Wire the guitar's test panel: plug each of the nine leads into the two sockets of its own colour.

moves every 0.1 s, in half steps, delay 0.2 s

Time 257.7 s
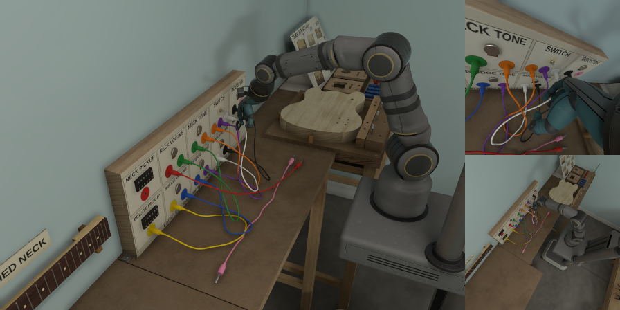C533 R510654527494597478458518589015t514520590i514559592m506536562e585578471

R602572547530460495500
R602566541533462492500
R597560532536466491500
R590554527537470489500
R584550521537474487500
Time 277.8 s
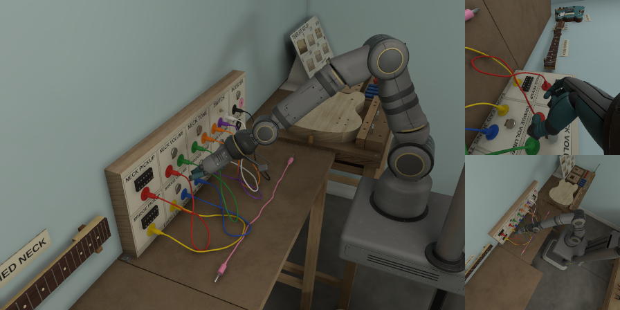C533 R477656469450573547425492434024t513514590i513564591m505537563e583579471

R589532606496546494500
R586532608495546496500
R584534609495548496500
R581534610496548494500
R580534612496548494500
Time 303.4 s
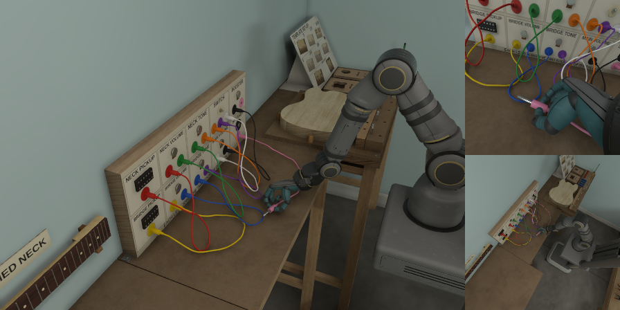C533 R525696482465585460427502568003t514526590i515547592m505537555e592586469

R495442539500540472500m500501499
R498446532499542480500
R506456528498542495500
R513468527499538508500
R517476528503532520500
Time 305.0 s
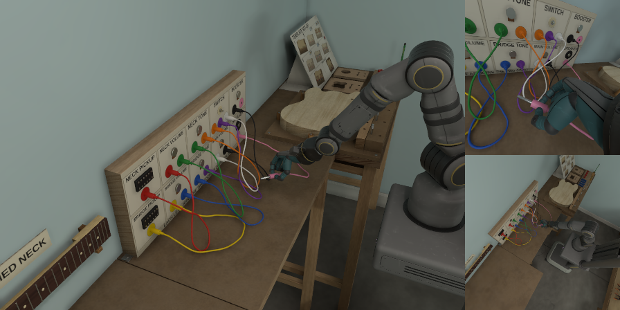C533 R527678496451585478466504594003t514526590i515547592m505538553e601579454

B536501502
B541501502
B536501502
B522500502
hold
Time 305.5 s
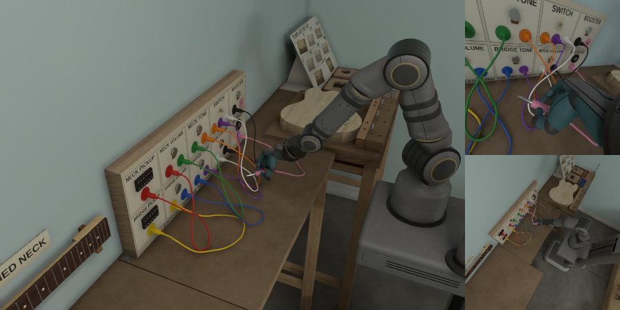C533 R512679502452585478465504594003t514526590i515547592m505538553e586579461

hold
hold
hold
hold
hold
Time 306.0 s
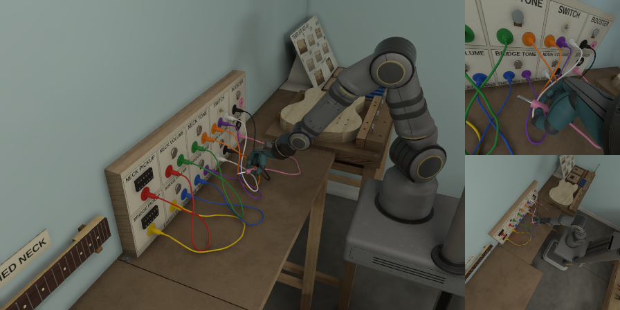C533 R509678503451585478465504593003t514526590i515547592m505538553e584579461

hold
R503496519
R507492535
R517486554498506499500
R530480566498514499500
R548472579496522499500
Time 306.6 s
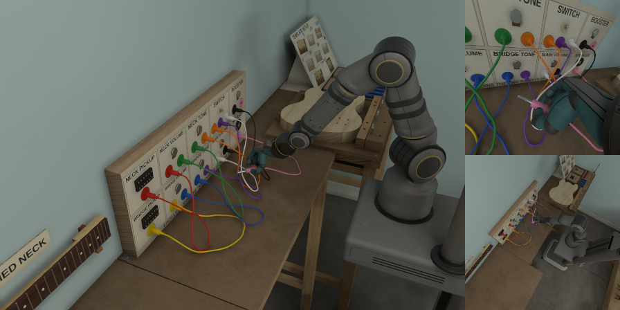C533 R510678506452585478465504593003t514526590i515547592m505538553e585578464

R563464590494528498500
R571460602495534496500
R571456608496538494500
R562454615496540494500
R550452619496542494500
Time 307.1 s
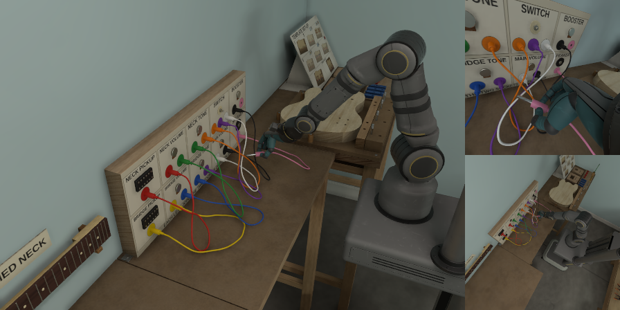C533 R521672523449585484482507598003t514526590i515547592m505538553e593576468

R536454626496542494500
R521458631499542493500
R511468636499542493500
R502480636500540496500
R492492633501536496500
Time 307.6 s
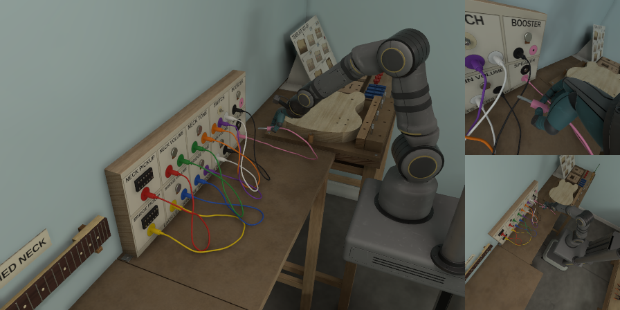C533 R529662548450587496511510599003t514526590i515547592m505538553e588578471

R484502627501534496500e425556558
R469506610503534499500
R456508590503532499500
R446506565503526499500
R446504543503518499500
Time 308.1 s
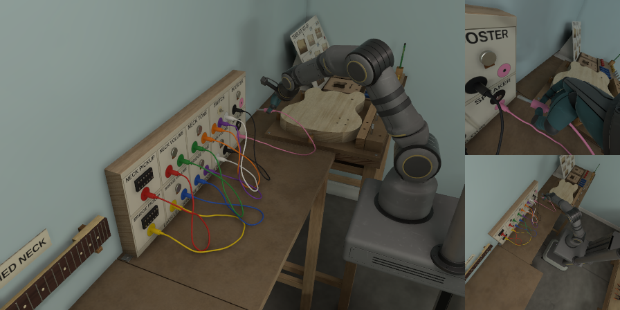C533 R526661574453588509536510593003t514526590i515547592m505538553e573589482

R462502526
R480500513502504501500
hold
hold
R500500500
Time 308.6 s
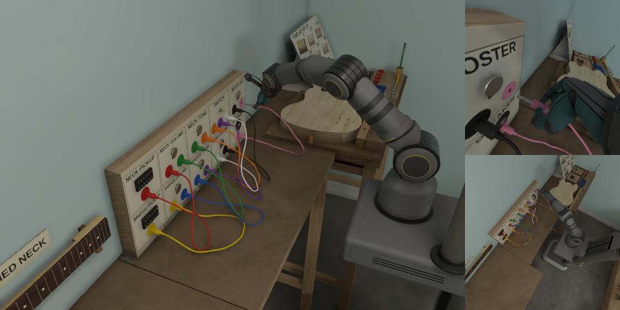C533 R518662582455588514545509589003t514526590i515547592m505538553e566596485

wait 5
R497496503
R491492507
R486492507
R484494509
R484498507
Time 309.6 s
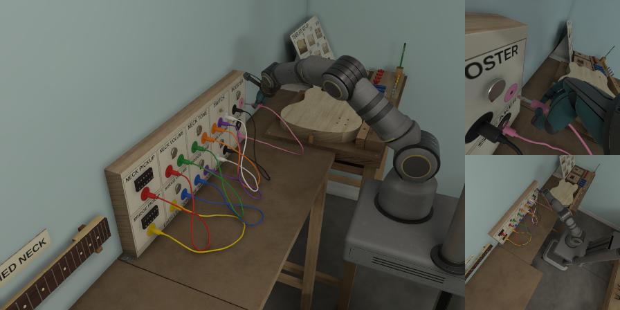C533 R517661582455588514545508589003t514526590i515547592m505538553e566597486

R486498507
R487500506
R490500504
R492500503
hold
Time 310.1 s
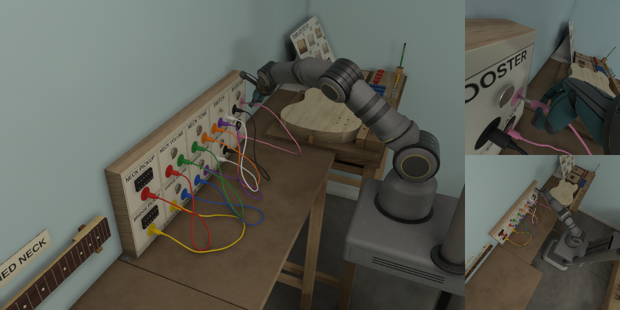C533 R515661584455588514545509589003t514526590i515547592m505538553e565599487

hold
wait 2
Rt503519489i504482486
R496502500t504523486i505479482
R492504503t504524485i506478481
R490504504t504525484i506477480
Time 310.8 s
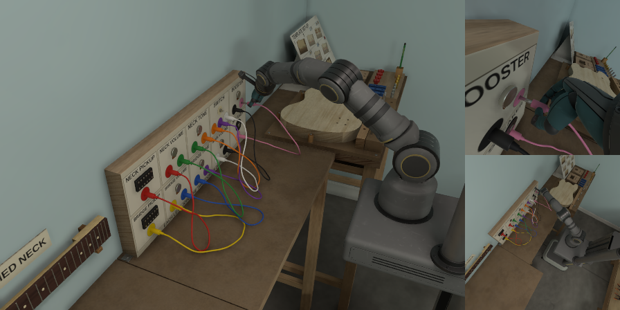C533 R514661584455588514545509589003t515527590i515547592m505538553e564600487

R489504506
R487504506
R487504506
R483502506
R482502508
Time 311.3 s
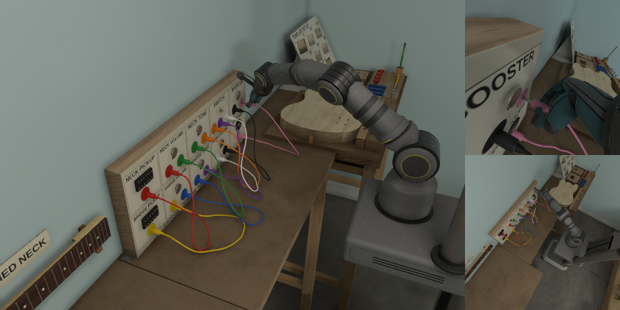C533 R512662585455588514545509589003t515527591i515547592m505538553e564602488

R481502510
R482502508
R479502509
R477502508
R475502509
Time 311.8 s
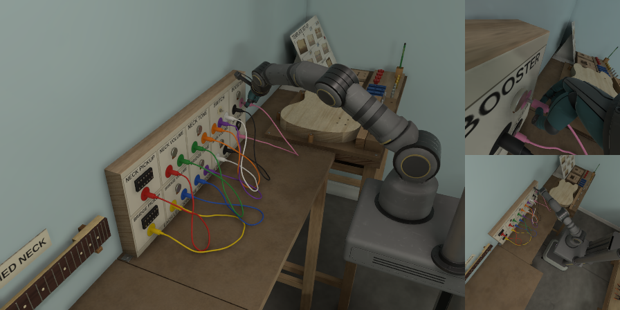C533 R510662586455588514545509589003t514527590i515547592m505538553e563604490

R472502510
R471502512
R470502512
R477502508
hold
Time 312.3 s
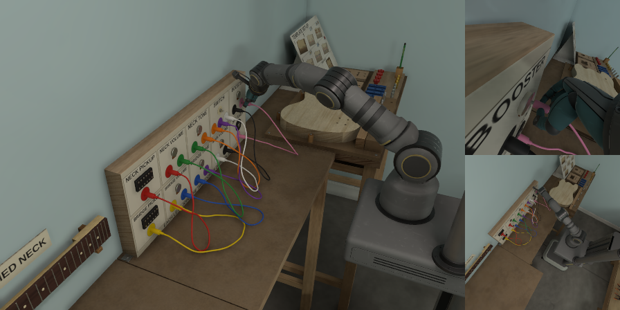C533 R508662587455588515545509589002t512528590i515547592m505538553e562607492

hold
hold
R493502501t505520488i505480485
R501502498t502508496i502491495
Rt500499500i500500501
R501502498t500499500i500501500
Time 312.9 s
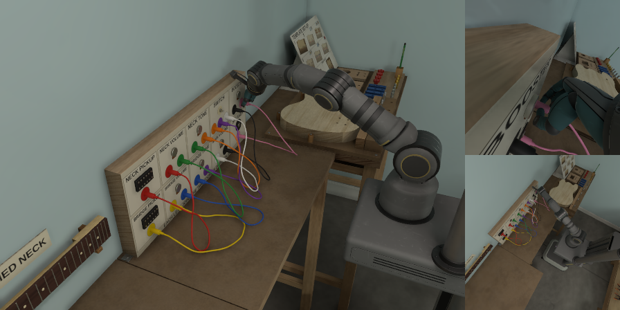C533 R507662587455588515545509589002t512527590i515547592m505538553e562607492

R501496498t499498500i499502500
R505488498t499498500i499502499
R512474498t499494501i499505499m500500501
R519462497t500490500i498513498m500499504
R526456493500496500500t501487501i498516499m500498506
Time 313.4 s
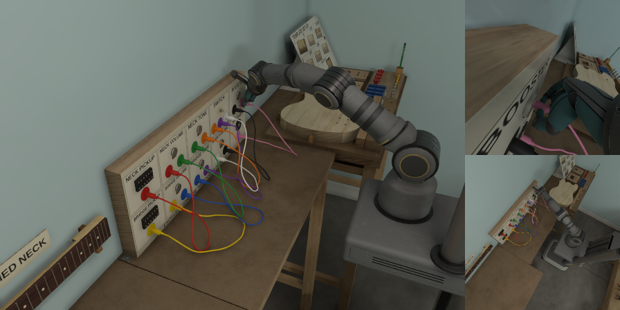C533 R508661587455588514545509589007t512525590i515550592m505538553e563605491

R536454491500490500500t499489500i498514499m500499506
R553464491502480501500t500495500i499507500m500500505
R569474493503470499500t501498499m500501504
R585484491505464498500
R598486487508460497500
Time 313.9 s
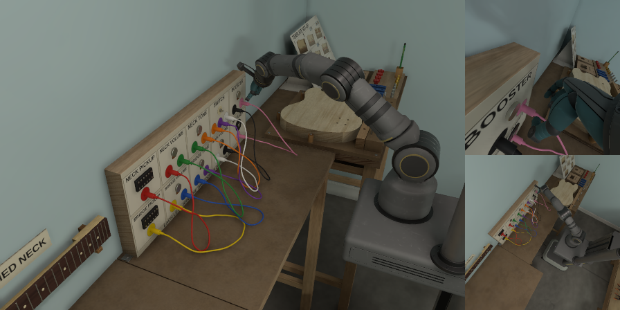C533 R515653585454588512539508592028t511511591i513567591m505536560e570595488

R601482478511458494500
R599474468513458490500
R593462462514458486500
R590454458514458482500
R582450462510460480500
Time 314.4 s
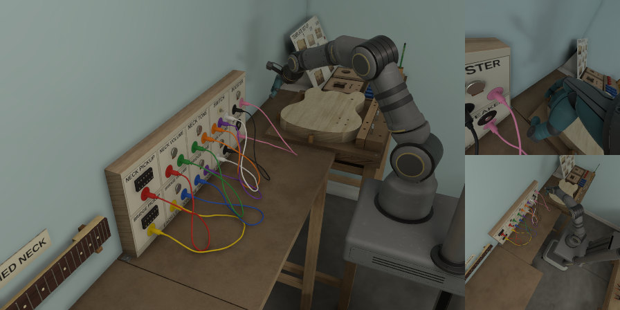C533 R532650582454589505515502599029t513511590i513567591m505537562e585584487

R572454466506464479500
R560462472501472481500
R549472481500480485500
R533482487
hold
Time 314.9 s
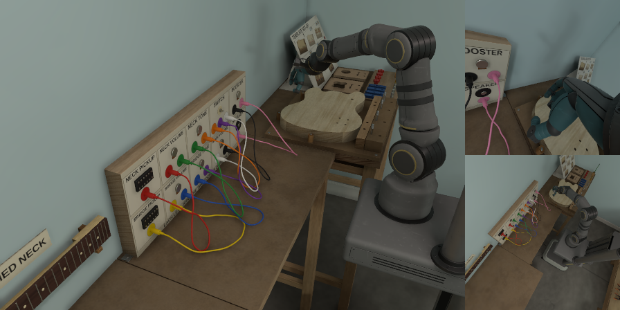C533 R549641574465594501489495599029t513511590i513567591m505537562e600576480

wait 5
R499500502
hold
hold
hold
R497500501
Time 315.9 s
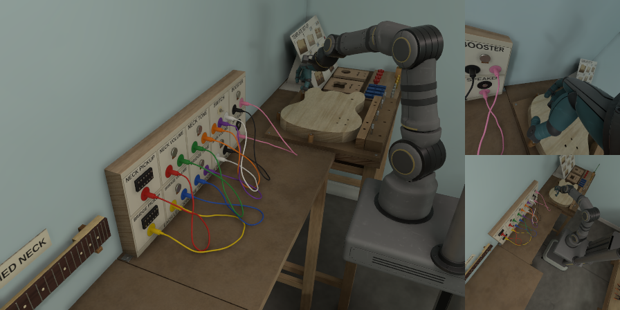C533 R553639573469595499484496599029t513511590i513567591m505537562e603576478

hold
hold
hold
hold
hold
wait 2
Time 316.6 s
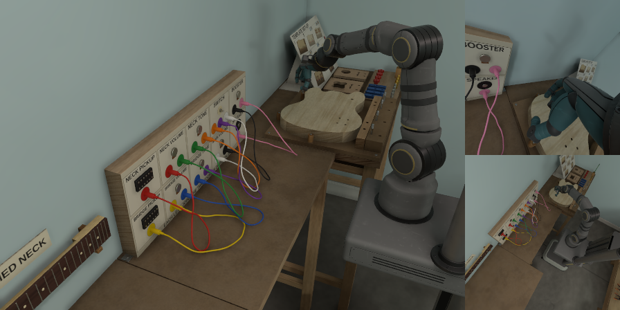C533 R553639573469595499484496599029t513511590i513567591m505537562e602576478

hold
hold
hold
hold
hold
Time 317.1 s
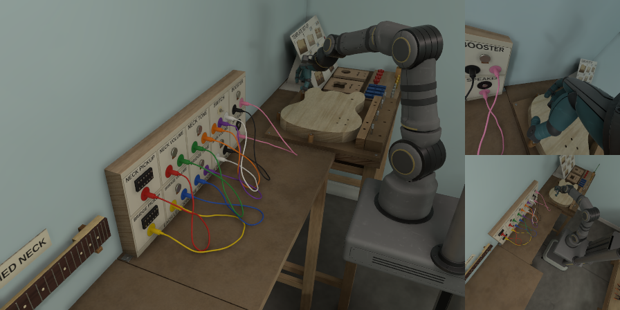C533 R553639573469595499484496599029t513511590i513567591m505537562e602576478

done
